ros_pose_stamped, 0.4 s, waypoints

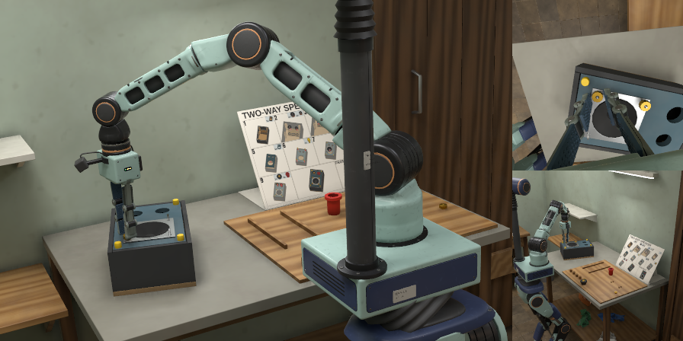R 471 420 145, 0 0 -100, 98 18 0, 26. Base. Camera -1165 812 796, 87 -39 -31, -43 -90 -7
pose: {position: {x: 0.4709, y: 0.4195, z: 0.1452}, orientation: {x: 0.642, y: 0.767, z: 0.001, w: 0.000}}
gripper: {position: 0.0257}
base: {forward: 0.0000, left: 0.0000, turn_left: 0.000}

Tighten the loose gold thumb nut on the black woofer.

pose: {position: {x: 0.4710, y: 0.4198, z: 0.1402}, orientation: {x: 0.405, y: 0.914, z: 0.001, w: 0.000}}
gripper: {position: 0.0097}
base: {forward: 0.0000, left: -0.0001, turn_left: 0.000}
